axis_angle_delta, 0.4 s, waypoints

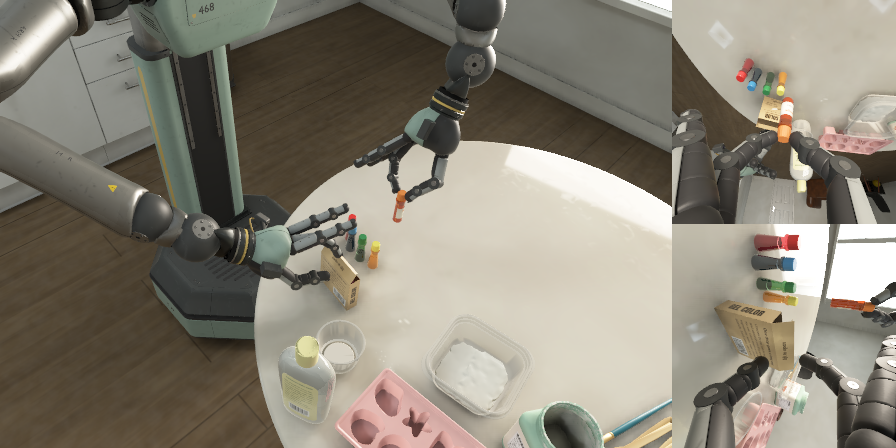R 619 -171 102, 52 74 -43, 6 47 88, 34, tips 0 -27 145, 23 103 129, 0 25 146, -23 103 129. L 639 -8 197, 1 -49 -87, 99 9 -4, 11, tips 0 15 145, 23 -93 138, 0 -14 147, -23 -93 138. Camera 992 -564 793, -46 50 -73, 69 72 5

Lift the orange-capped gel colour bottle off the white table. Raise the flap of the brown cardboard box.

right position: 0.0 0.0 0.0; rotation: -0.99 0.11 0.00 1.1; gripper: 3.7; thumb: 0.0 -0.1 0.0; index: 0.0 0.0 0.0; middle: 0.0 0.1 0.0; ring: 0.0 0.0 0.0
left position: -0.3 -0.3 0.0; rotation: -0.69 -0.18 -0.70 0.5; gripper: 0.0; thumb: 0.0 -0.6 -0.2; index: 0.0 0.0 0.0; middle: 0.0 0.9 -0.3; ring: 0.0 0.0 0.0
